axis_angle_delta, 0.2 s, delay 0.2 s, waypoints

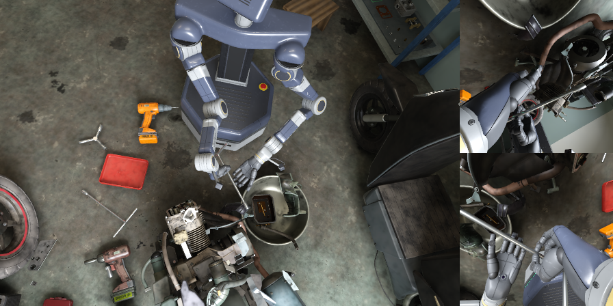R 481 63 339, -48 70 -52, 30 -43 -85, 0, tips 17 37 107, 19 54 108, 6 45 63, -10 43 56, -22 42 51. L 527 123 339, 79 -56 27, -19 19 96, 0, tips 65 -95 80, 23 -80 105, 5 -84 111, -13 -78 106, -32 -69 91. Base. Camera 930 -4 1641, -38 4 -92, -16 98 11

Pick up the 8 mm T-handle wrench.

right position: 0.2 0.7 0.2; rotation: 0.80 0.51 -0.32 1.7; thumb: 0.2 1.2 -0.6; index: 0.3 -1.3 -1.0; middle: 0.0 -0.1 0.1; ring: 0.0 -0.1 0.1; little: 0.1 -0.1 0.0
left position: 0.0 0.0 0.0; rotation: -0.93 0.36 0.06 0.9; index: 0.0 0.0 0.0; middle: 0.0 0.0 0.1; ring: 0.0 0.0 0.0; little: 0.0 -0.1 0.0
base: 0.0 0.0 0.0
